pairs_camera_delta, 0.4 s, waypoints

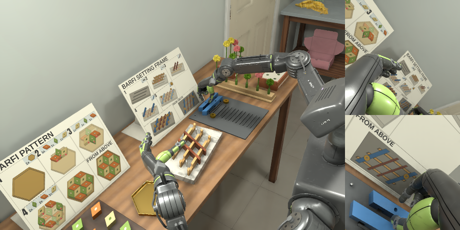R 163 -76 1579, 8 80 59, -81 -29 50, 13, tips 15 27 124, 15 66 125, 7 43 74, -10 40 65, -22 39 59. L -24 76 983, 40 -64 65, 90 12 -43, 96, tips 15 12 123, 21 -106 124, 4 -106 125, -13 -107 122, -28 -104 102. Base. Camera 932, -7 -80 -59

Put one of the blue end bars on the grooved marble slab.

R: position x=+1 y=+13 z=+11 rotation rx=+0.1 ry=-0.1 rz=+0.1 grip=-9 thumb thumb_x=+0 thumb_y=+6 thumb_z=+0 index index_x=+0 index_y=-5 index_z=+0 middle middle_x=+0 middle_y=-1 middle_z=+0 ring ring_x=+0 ring_y=+0 ring_z=+0 little little_x=+0 little_y=+0 little_z=+0 | L: position x=+0 y=+0 z=+0
